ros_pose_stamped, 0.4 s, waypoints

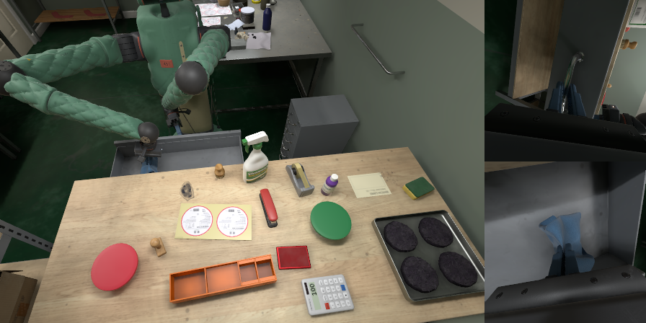R 633 -176 834, -1 -29 -96, -3 -96 29, 4. L 463 -29 798, 89 21 -41, 42 -2 91, 11. Base. Camera 1356 164 1771, -57 9 -82, 16 99 0
right_pose: {position: {x: 0.6325, y: -0.1757, z: 0.8343}, orientation: {x: 0.989, y: -0.017, z: -0.001, w: 0.144}}
right_gripper: {position: 0.0036}
left_pose: {position: {x: 0.4632, y: -0.0286, z: 0.7976}, orientation: {x: 0.558, y: 0.626, z: 0.446, w: 0.312}}
left_gripper: {position: 0.0113}
base: {forward: 0.0000, left: 0.0000, turn_left: 0.000}

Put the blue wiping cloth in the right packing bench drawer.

right_pose: {position: {x: 0.6345, y: -0.1322, z: 0.7977}, orientation: {x: 0.957, y: -0.018, z: -0.003, w: 0.291}}
right_gripper: {position: 0.0063}
left_pose: {position: {x: 0.4642, y: -0.0293, z: 0.7975}, orientation: {x: 0.557, y: 0.628, z: 0.444, w: 0.314}}
left_gripper: {position: 0.0000}
base: {forward: 0.0000, left: -0.0001, turn_left: 0.000}
